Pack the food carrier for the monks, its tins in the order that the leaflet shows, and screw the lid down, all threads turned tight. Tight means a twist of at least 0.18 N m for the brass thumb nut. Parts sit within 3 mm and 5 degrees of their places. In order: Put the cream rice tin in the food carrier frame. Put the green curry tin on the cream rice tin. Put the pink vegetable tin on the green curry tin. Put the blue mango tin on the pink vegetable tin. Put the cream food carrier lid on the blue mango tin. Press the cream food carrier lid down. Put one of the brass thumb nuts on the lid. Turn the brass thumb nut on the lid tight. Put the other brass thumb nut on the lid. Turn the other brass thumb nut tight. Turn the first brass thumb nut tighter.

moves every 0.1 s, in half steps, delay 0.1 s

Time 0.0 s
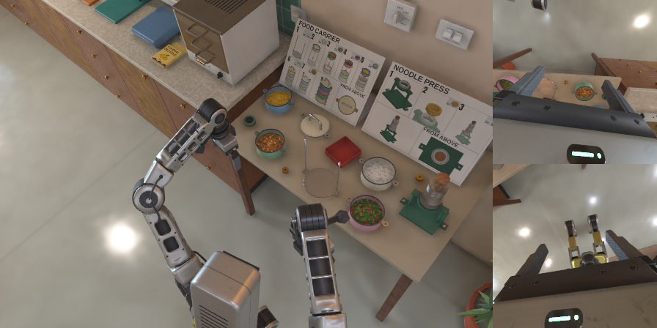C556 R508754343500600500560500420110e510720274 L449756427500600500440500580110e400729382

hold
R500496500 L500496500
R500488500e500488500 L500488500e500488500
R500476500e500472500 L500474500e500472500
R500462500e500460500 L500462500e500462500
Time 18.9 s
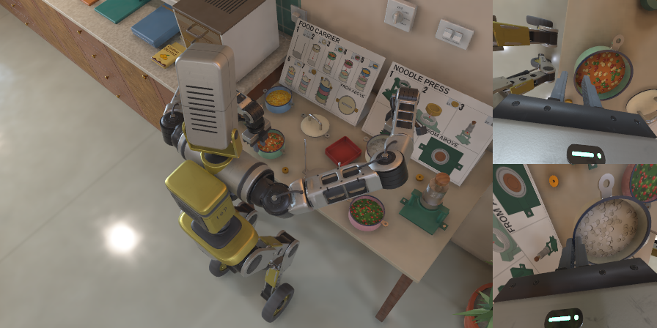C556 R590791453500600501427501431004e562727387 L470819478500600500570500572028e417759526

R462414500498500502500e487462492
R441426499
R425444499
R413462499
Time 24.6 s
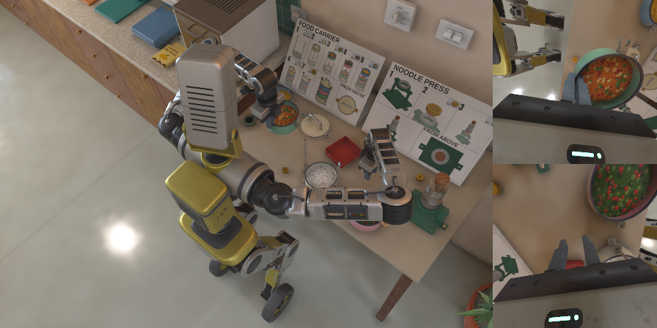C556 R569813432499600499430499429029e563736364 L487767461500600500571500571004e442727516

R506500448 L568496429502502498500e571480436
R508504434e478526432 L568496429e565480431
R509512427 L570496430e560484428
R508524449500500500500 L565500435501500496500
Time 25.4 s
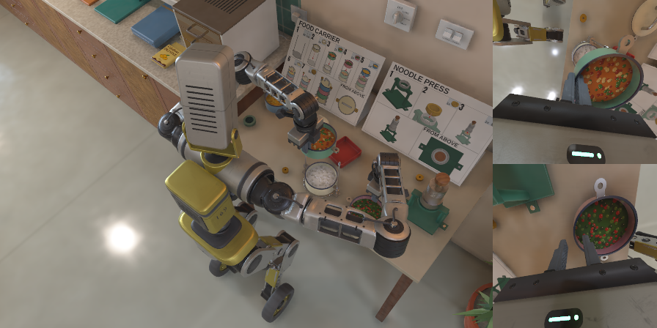C556 R572819414499600500430499428029e558743347 L514767434501600501572498569004e468723489

hold
hold
hold
R500516500 L502520500
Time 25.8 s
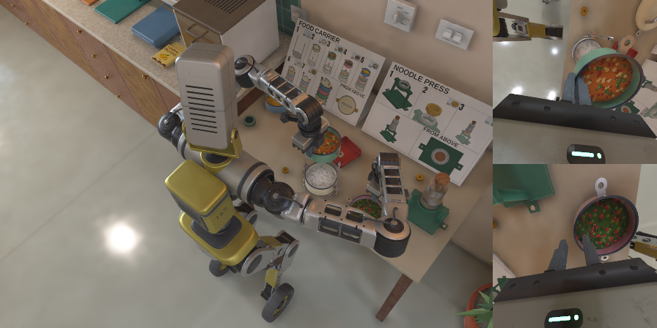C556 R572819414500600500430499428029e558743347 L516769432502600501572498569004e470724487

R500534498 L502540500
R500540498 L500546500
R498532500 L500538500
R498518500e502510500 L500526500
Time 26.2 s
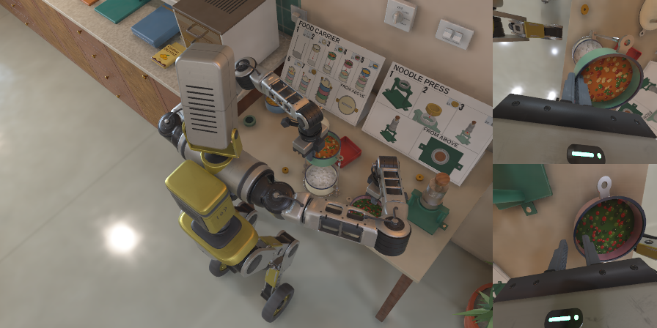C556 R573824414500600500430499428029e558744348 L516776432502600501572498569004e470727487

R500506500500500498471 L500520500
L500526500
L500540502e501512504
L500562502e503524505
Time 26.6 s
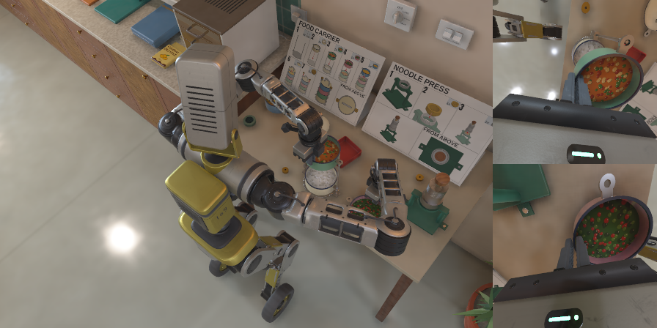C556 R572827414500600500430500428008e558745349 L516781432502600501572498569004e471731488

L500578500e506534503
R500500500 L498588500e506540501
L500586500
L500574500
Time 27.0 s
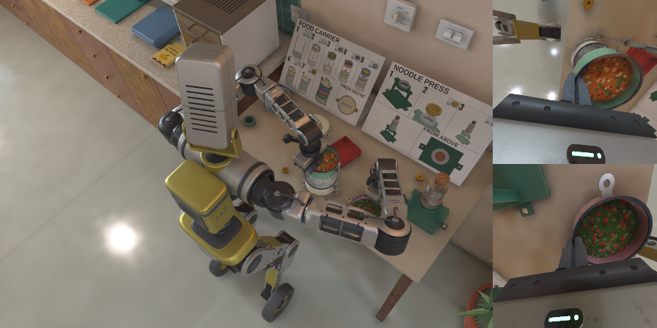C556 R572827414500600499430500428004e559745349 L516798432502600501572498569004e472738489

L500558500
L500540500
L500524500
L500510500
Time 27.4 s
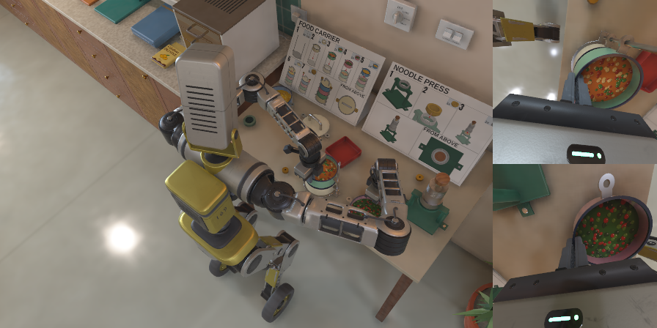C556 R572827414500600499430500428004e558745349 L516812432502600501572498569004e473745488

hold
hold
R500474500 L500502500500500500522
R500444500 L500496500
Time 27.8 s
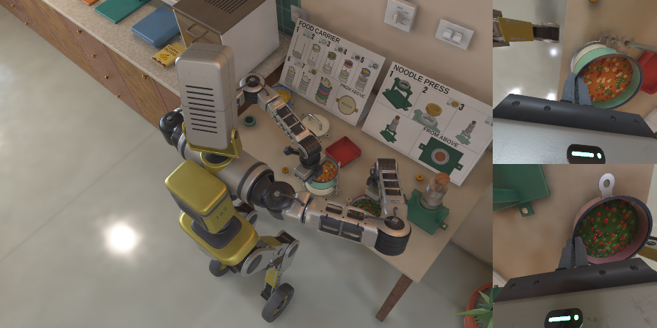C556 R572827414500600499430500428004e559745349 L516813432502600501572498569004e473746488

R500416500 L500472500
R500402500 L497442504
R498396502 L487416520e484450522
R498398502 L472408540500498500500
